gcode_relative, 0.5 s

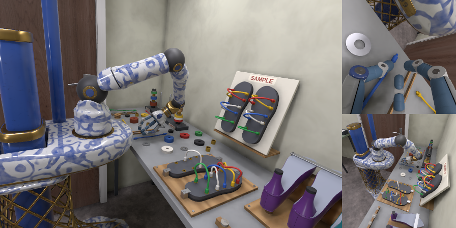R 324 118 49, -78 10 -62, -20 90 39, 21, tips 0 -19 147, 16 9 147, -16 9 147. Base. Camera -50 -770 451, 50 82 -29, 86 -50 9

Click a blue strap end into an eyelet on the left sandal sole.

G91 G1 X-14.7 Y3.4 Z-26.3 A0.0 B0.0 C-0.5 S22.0
